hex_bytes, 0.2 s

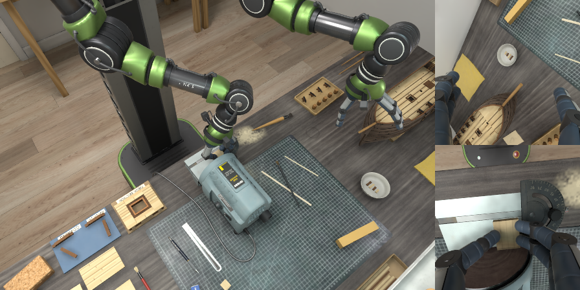R 5 839 482, 3 100 3, 80 -4 60, 19, tips 0 -18 143, 12 18 145, -12 18 146. L 409 682 489, 37 88 -29, -84 45 31, 126, tips 0 75 145, 12 -74 147, -12 -74 147. Base. Camera 934, 0 85 52, 100 0 0

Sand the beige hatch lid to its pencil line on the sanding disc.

7DF7FB7FB800800800F70800800800800800800800800800800800800800800800000800800800800800800800800800800800800
